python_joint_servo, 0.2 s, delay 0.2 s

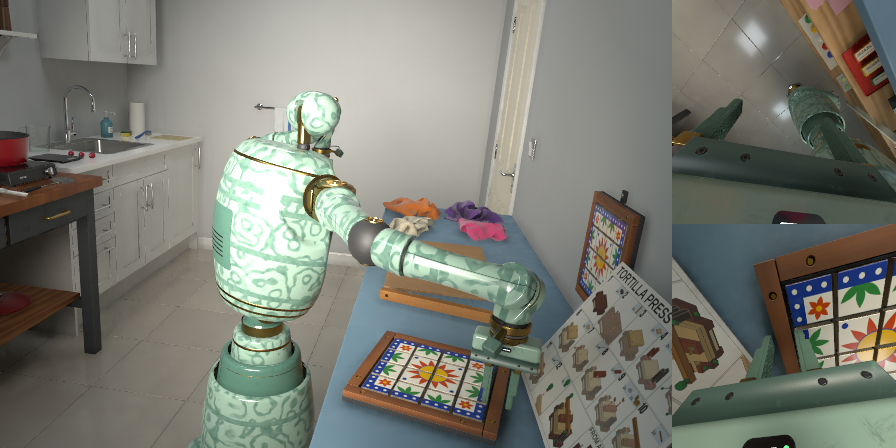R joints 102 108 -94 53 -121 105 50, 165 -801 38, -1 0 -100, -66 75 0, 30. L joints 118 86 -80 138 161 -135 106, 320 339 166, 0 0 -100, 0 -100 0, 110. Torso joints 247. Base. Camera -494 -1415 569, 44 86 -26, 90 -44 7
right.servo_j([1.773, 1.880, -1.645, 0.916, -2.104, 1.827, 0.881])
right.gripper.move(0.030)
left.servo_j([2.063, 1.493, -1.399, 2.413, 2.809, -2.350, 1.849])
left.gripper.move(0.110)
torso.move(0.247)
base.move(0.000, 0.000, 0.000)

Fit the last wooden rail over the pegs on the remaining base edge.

right.servo_j([1.749, 1.895, -1.605, 0.943, -2.121, 1.851, 0.880])
